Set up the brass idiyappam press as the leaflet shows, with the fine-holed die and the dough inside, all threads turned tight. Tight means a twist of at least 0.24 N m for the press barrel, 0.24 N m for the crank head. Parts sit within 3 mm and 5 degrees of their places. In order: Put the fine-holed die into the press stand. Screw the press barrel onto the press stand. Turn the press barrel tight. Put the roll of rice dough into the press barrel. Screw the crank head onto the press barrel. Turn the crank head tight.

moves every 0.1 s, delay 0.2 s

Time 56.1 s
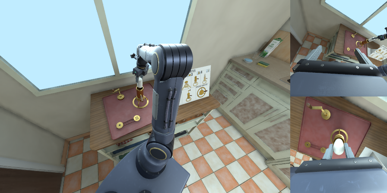C551 R494617390483598514564500577036e522535310 L395560243489566574583464544110e477535189 E453549

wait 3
R500499499
hold
hold
R500504498
R500510498
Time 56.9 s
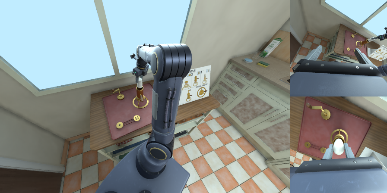C551 R493618390484598514564500577036e522535310 L395560243489566574583464544110e477535189 E453549

R500514498
R500516499
R500521499
R501523499
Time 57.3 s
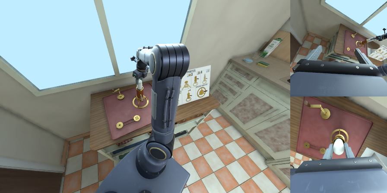C551 R493624389484598514564500577036e520536311 L395560243489566574583464544110e477535189 E453549

R501521499
R500515499
R500510499
R500505499500500500520
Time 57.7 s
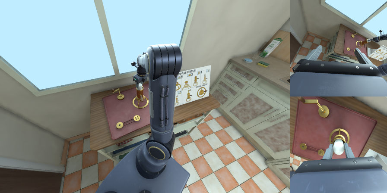C551 R493633389484598514564500577036e517537314 L395560243489566574583464544110e477535189 E453549

hold
hold
hold
R501499499
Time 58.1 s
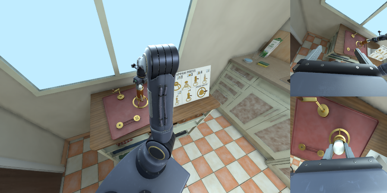C551 R493634389484598513564500577036e516538315 L395560243489566574583464544110e477535189 E453549

hold
hold
hold
R499492500501492499476
R496486500503481498500
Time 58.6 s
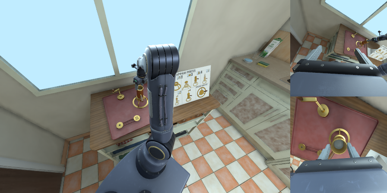C551 R493634389484598513564500577056e516538315 L395560243489566574583464544110e477535189 E453549

R490488502506467496500
R483492504508454493500
R480496505508448492500
R479498505508445492500
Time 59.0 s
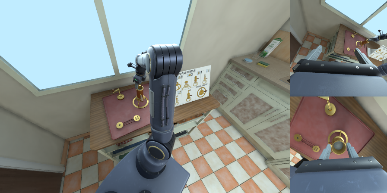C551 R490630390483598514533493594045e518538315 L395560243489566574583464544110e477535189 E453549

R480500505508446493500
R479501505508446493500
R480501505508447492500
R480501505508447492500
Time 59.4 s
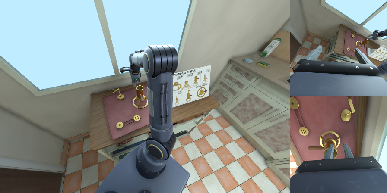C551 R481630393485598512454482587032e516540319 L395560243489566574583464544110e477535189 E453549

R480502505507447493500
R480502504506446493500
R480503504505445492500
R480503505505445492500
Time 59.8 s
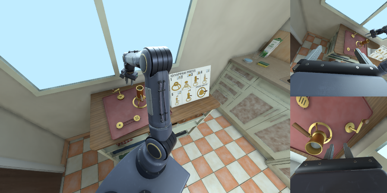C551 R471631396487599511402485516032e513544325 L395560243489566574583464544110e477535189 E453549

R480503505505446493500
R480503504504446494500
R481504504504445494500
R481504505503445494500
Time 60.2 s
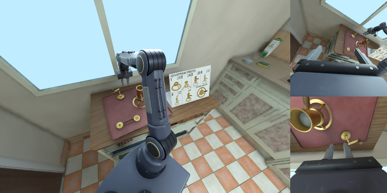C551 R462633398490599508420497440032e509549331 L395560243489566574583464544110e477535189 E453549

R480504504502445494500
R480505504502445494500
R481505504501446495500
R483505504500448495500
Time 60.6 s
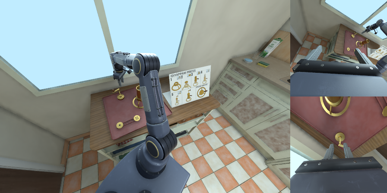C551 R454635400494600504488504401032e505556338 L395560243489566574583464544110e477535189 E453549

R485505504500454496500
R487505503500461497500
R491505501499470498500
R495504500499479499500
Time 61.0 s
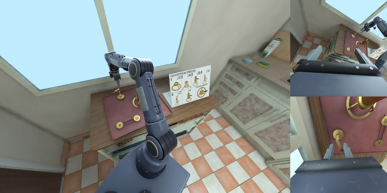C551 R448637402498600501548502412032e500562343 L395560243489566574583464544110e477535189 E453549

R497502500500487500500
R499501500500493500500
hold
hold
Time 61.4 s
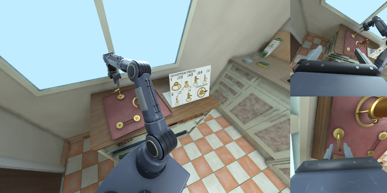C551 R445639402499600500570500429032e498567345 L395560243489566574583464544110e477536189 E453549

hold
R501511498501500500500
R501523498
R501530499
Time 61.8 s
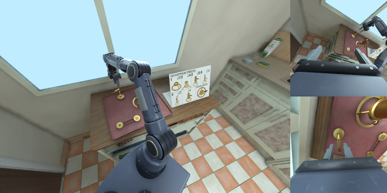C551 R445639403499600500571500430032e498567345 L395560243489566574583464544110e477536189 E453549

R501529500
R501523499500500500500
R501517499
R500510499
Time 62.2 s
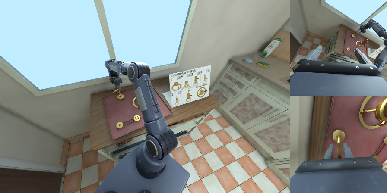C551 R446653402500600500572500430032e497571347 L395560243489566574583464544110e477535189 E453549

R500505499
R501502499
hold
hold
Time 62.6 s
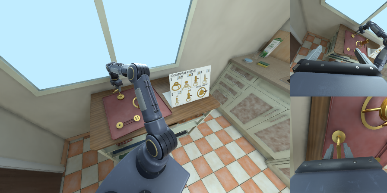C551 R446656402500600500572500430032e497572348 L395560243489566574583464544110e477535189 E453549

hold
R500499499500500500468
hold
hold
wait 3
